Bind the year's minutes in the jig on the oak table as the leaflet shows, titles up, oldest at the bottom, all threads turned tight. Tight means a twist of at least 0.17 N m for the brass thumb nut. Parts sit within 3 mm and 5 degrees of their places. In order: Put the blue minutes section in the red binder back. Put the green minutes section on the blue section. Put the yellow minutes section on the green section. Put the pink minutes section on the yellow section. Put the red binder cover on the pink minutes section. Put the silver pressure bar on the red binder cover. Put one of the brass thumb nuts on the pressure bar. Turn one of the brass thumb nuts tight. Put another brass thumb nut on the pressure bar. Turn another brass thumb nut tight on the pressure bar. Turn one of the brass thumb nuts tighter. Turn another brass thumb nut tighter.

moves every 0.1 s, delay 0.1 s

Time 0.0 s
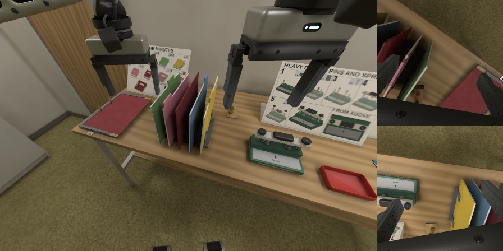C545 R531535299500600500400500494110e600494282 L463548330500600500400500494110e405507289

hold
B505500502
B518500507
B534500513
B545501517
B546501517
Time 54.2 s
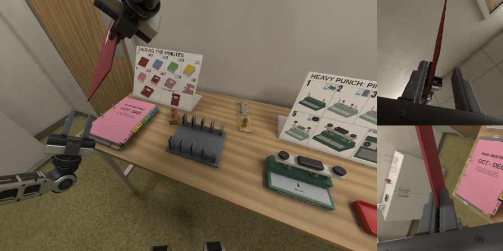C545 R450520351429553546569564533003e555487296 L417565331531433567431435467034e375548253

L506488516490490495494
R500499500 L508484519487488494500
L507484519486487493500
L507485518486487493500
R500500500501500501500 L507486516487489494496
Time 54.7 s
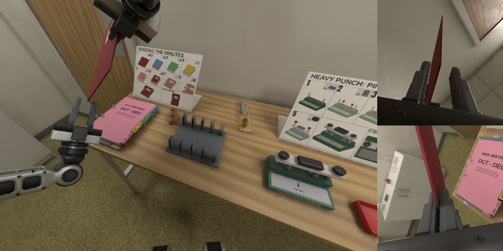C545 R450520351429553546569564533003e555487296 L420557340508447585431436466028e374545252

L506489513490491495500
L504492510492493496500
L503495506494496498500
L502496504497497499476
L501498502499498499500
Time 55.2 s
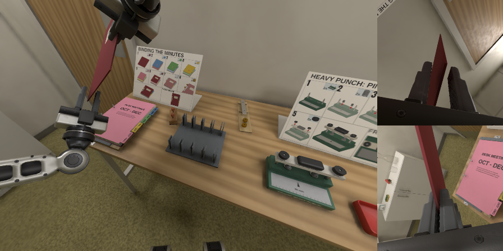C545 R450520351428552546569564533003e556487296 L423553345495459591431435467002e375544254

R500499500
hold
hold
hold
R499500500499500500527
hold
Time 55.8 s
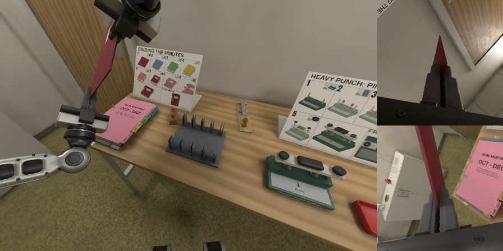C545 R450519351428553546569564533023e555487296 L423553345494460591431435467003e375544255

hold
hold
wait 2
R510493494 L492503504
R521486488500500500504 L484508507500500501500
R531483484 L481511508499501504500
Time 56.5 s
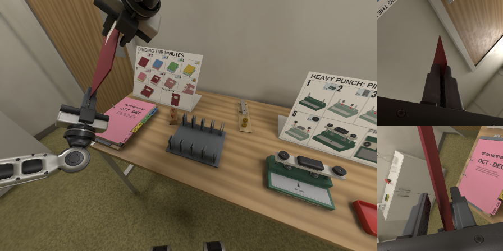C545 R453518349429553546569565533031e560485295 L421554346494460591431435467003e375544254

R539486484499501499500 L479514507498502508500
R549492486497502498500 L473519508496503514500
R557498488495503497500 L468524510494504520500
R561501488495504496500e549503480 L466527511494504522500e497492492
R562501488495504496500e548506477 L466530512494504522500
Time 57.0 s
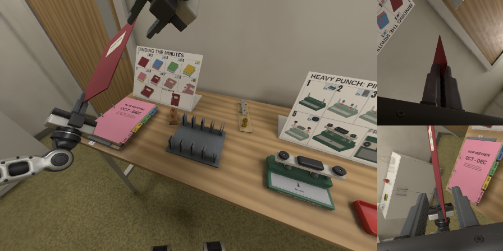C545 R477513342432557546572564527034e584483286 L407564351510467594449417476003e372540248

R562501488494504496500e547511477 L467531513492503522500
R562501488494504496500e544516476 L469534514490502521500
R562501488494504496500e541518474 L472534515490501521500
R563502488494504496500e538520473 L475535514491501520500
R563501488495504496500 L480532511493501516500
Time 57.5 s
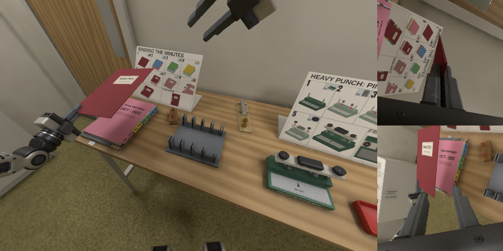C545 R510513335439565545577561516034e607492272 L390582358524491597487401494003e373540252

R562501488495504496500 L486530508496501510500
R562501488494503496500 L491528504498500504500
R562501488494503496500 L495527502
R562501488494504496500 L498522501
R561500488495504496500 L500518500
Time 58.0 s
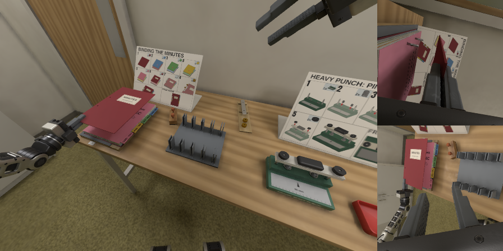C545 R543514329446573543582557505034e621506259 L384598361526500596500400500003e377547259

R553500490495503496500e511516481 L500512499
R543501492496503497500 L500508499501500500500
R531500494497502498500
R522500496498502498500
R514500497
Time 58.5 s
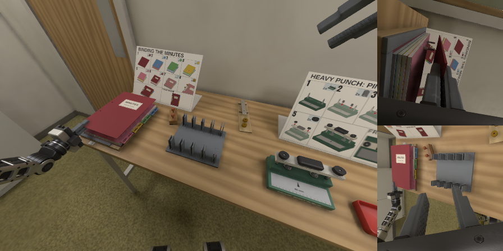C545 R566514324452578541584554497034e625512252 L384603361526500596500400500003e379550260

R509500498
R505500499499500500500
hold
hold
hold
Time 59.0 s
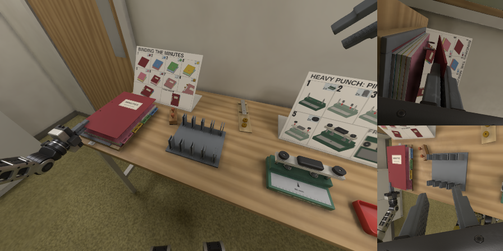C545 R570514324453579540585553496034e625513251 L384603361526500596500400500003e379550260

hold
L500501500
L500503500
L500504500
L500504500
L500504499
L501504499
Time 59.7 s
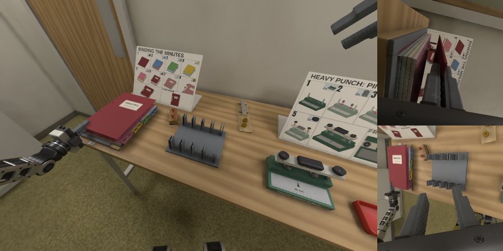C545 R570514324453579540585553496034e625513251 L384605361526500596500400500003e380551261

L500505500
L500505500
L500504500
hold
hold
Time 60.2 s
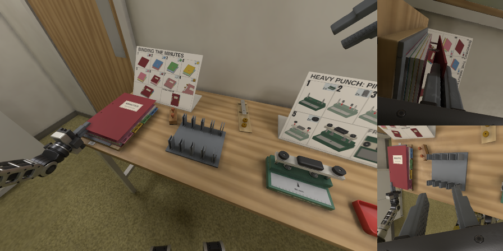C545 R569514324453579540585553496034e625513251 L384606361526498596500400498003e381553262

L500498500
L500495500e497491499
L500494501
L500496502
L501501501501500499500
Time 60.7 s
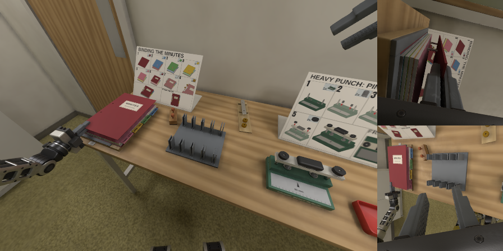C545 R570514324453579540585553496034e625513251 L384605361526500596501400500003e380551262

L501503500
L500504500
R500500500 L500504500
L500504500
hold
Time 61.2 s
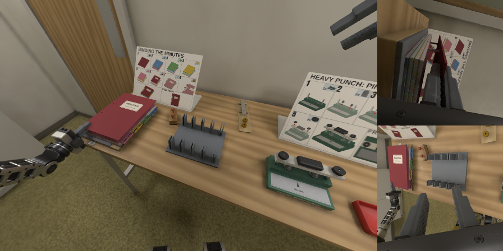C545 R569514324453579540585553496034e625513251 L384607362526498596500400498003e381553263

hold
hold
L500498500
L500494500
L499494498
L499496497
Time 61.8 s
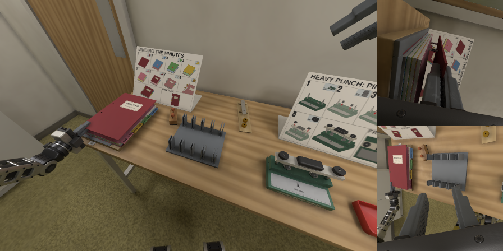C545 R569514324453579540585553496034e625513251 L384605361526500596500400500003e380551261

L499501497
L500504499
L500505500
L500504500
L500502500
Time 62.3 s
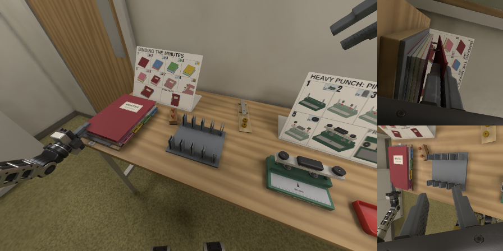C545 R569514324453579540585553496034e625513251 L384607360526500596500400500003e380553262

hold
hold
hold
L500500500499500500500
R501501500 L500501500498500500500
R504504501500501500500 L500501500498500500500
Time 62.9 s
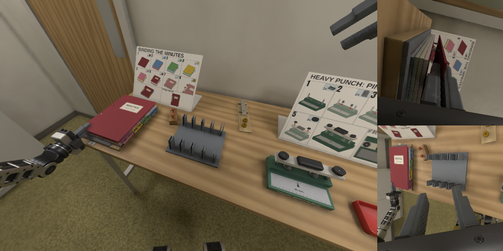C545 R570514324453579540585553496034e625513251 L384608361526502596501400502003e380552262

R510509502500502500504 L500501500498500500510
R520517504500503501500 L500499500498500500505
R530526506500505502504 L500501499498500500503
R539534508501506503500 L500499500500500500500
R545538507501507503504 L500497499
